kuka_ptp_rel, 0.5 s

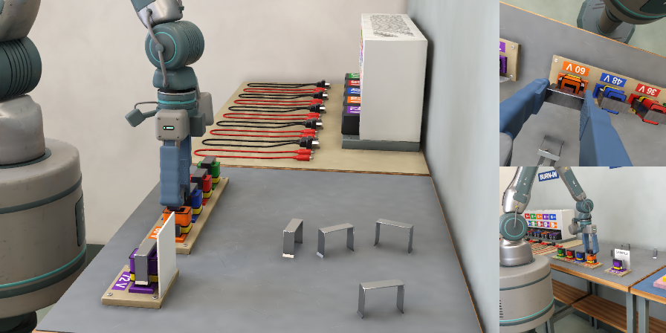R joints 39 19 132 0 29 -16, 332 -249 83, 1 -1 -100, 39 92 0, 54. Torso joints 163. Camera 152 -1392 481, 25 92 -29, 97 -26 0

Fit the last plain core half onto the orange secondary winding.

PTP_REL {A1 -0.13, A2 2.76, A3 0.48, A4 -0.01, A5 -3.23, A6 0.14}
GRIP(30.5)
